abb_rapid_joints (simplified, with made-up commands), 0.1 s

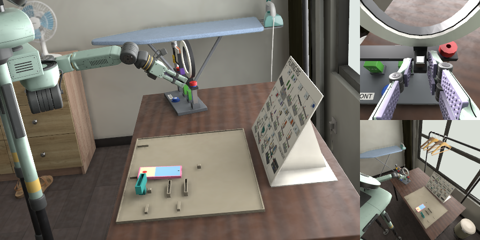R joints -82 90 84 121 113 49 -34, 800 103 910, 77 -19 -61, -25 -97 -1, 26. Torso joints 603. Base. Camera -23 -1596 1497, 39 84 -38, 88 -46 -11
MoveAbsJ [-81.7,90.4,83.9,121.1,113.4,49.0,-34.2], v10, fine, tool0;
g_MoveTo 25.8;
Set_torso [603.3];
Set_base [0.0,0.0,0.0];

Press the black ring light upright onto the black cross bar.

MoveAbsJ [-81.5,90.6,83.8,120.9,112.9,49.3,-34.0], v10, fine, tool0;
g_MoveTo 30.3;
